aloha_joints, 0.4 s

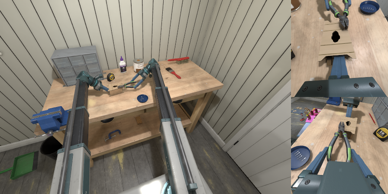R joints 15 211 229 50 -107 -104, 839 -197 933, -9 78 -61, 99 12 1, 75. L joints -1 184 212 41 -88 -89, 848 -4 898, 1 -65 -76, -100 -1 -1, 0. Torso joints 589. Camera 37 -28 1545, 69 -24 -68, -33 -94 0
[-0.024, 0.184, 0.212, 0.710, -1.544, -1.550, 0.00, 0.258, 0.211, 0.229, 0.875, -1.865, -1.819, 0.94, 0.589]

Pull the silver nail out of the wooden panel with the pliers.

[-0.028, 0.185, 0.213, 0.690, -1.547, -1.543, 0.00, 0.254, 0.210, 0.228, 0.857, -1.857, -1.825, 0.82, 0.587]
